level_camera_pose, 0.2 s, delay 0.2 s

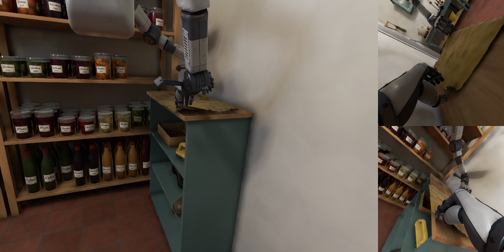R -28 153 768, -8 86 50, -20 -50 84, 0, tips 15 40 125, 22 50 126, 4 49 127, -13 47 122, -28 48 109. L 89 131 1080, 35 92 -20, -8 24 97, 34, tips 15 -22 124, 21 -71 125, 4 -71 125, -13 -72 122, -28 -74 109. Camera 982, 2 29 96, 100 -6 0
R493538442492586550480450584000t500500500i500500500m500500500r500500500l500500500 L522533520535592480492524597034t500500500i500500500m500500500r500500500l500500500

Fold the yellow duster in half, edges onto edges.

Rt502515495i499492497m501494497 L523537519535592480492524597034i500499500m500501500
